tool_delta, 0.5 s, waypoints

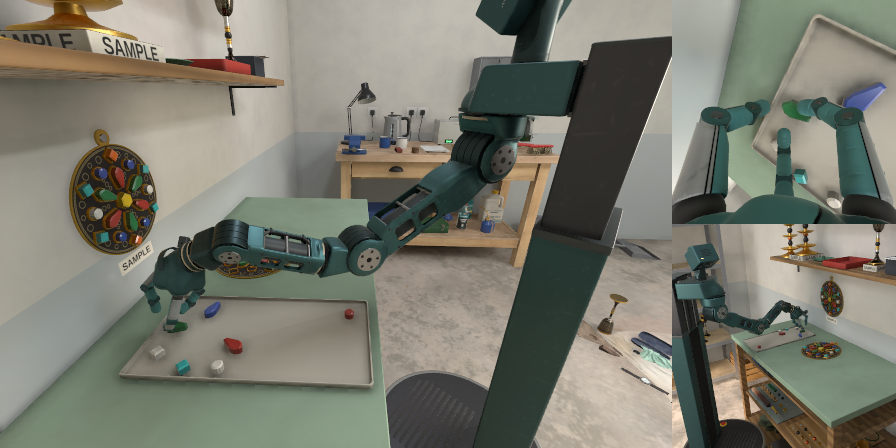R -352 427 512, -43 90 5, 89 43 -11, 38, tips 0 -28 152, 23 14 152, -24 14 153. Base. Camera 478, 0 40 92, 100 0 0

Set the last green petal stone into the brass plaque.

R502501524501499499501t500501500i499500500m501499500 B500500500
